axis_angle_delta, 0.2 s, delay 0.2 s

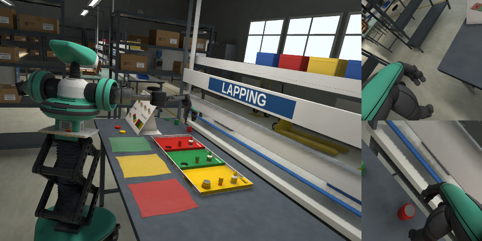R 523 -705 951, 0 1 -100, 74 -67 0, 66, tips 15 6 124, 24 87 126, 6 87 126, -10 40 66, -22 39 59. L 426 126 1000, 0 1 -100, -100 3 0, 50, tips 15 -14 124, 24 -79 125, 6 -79 125, -10 -40 66, -21 -39 59. Base. Camera -1403 -721 1491, 96 4 -27, 8 -99 11

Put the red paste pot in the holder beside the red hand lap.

right position: 1.9 -0.7 -1.4; rotation: -0.46 -0.33 -0.83 1.0; gripper: 6.6; thumb: 0.0 0.0 0.0; index: 0.0 -0.1 0.0; middle: 0.0 -0.1 0.0; ring: 0.0 0.0 0.0; little: 0.0 0.0 0.0
left position: 0.0 0.0 0.0; thumb: 0.0 0.0 0.0; index: 0.0 0.0 0.0; middle: 0.0 0.1 0.0; ring: 0.0 0.0 0.0; little: 0.0 0.0 0.0
base: 0.0 0.0 0.0
